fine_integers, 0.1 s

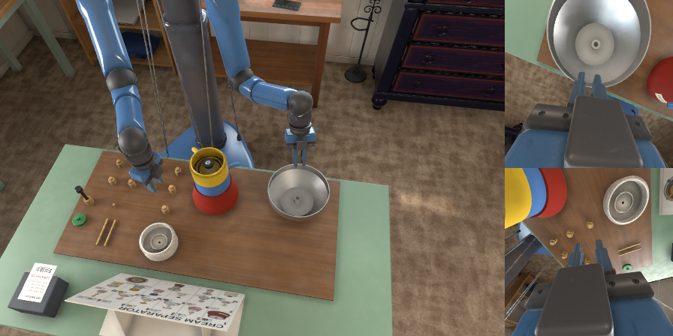R 587 80 212, 0 0 -100, 97 -25 0, 26. L 396 523 153, 34 8 -94, 24 -97 0, 17. Base. Camera 1109 523 1197, -53 -13 -84, -17 98 -4
58705,8042,21197,-24809,-19200,-14,2624,39581,52275,15339,-30300,-3747,-5397,1697,0,0,0

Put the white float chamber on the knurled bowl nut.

59690,4972,17269,-23779,-20554,-84,2678,39581,52285,15336,-30297,-3749,-5395,1697,-2,8,1
